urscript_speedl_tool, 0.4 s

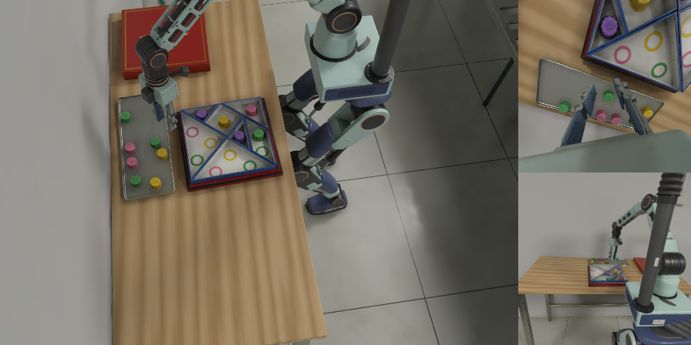R -292 1296 900, -3 100 -5, 74 -1 -68, 42. Base. Camera 1378, -1 88 48, 100 1 0

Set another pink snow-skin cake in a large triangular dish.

speedl(in_tool([-0.206, -0.075, 0.021, -0.02, -0.13, -0.19]), a=5)
rq_move(178)
set_base([0.000, 0.000, 0.000])
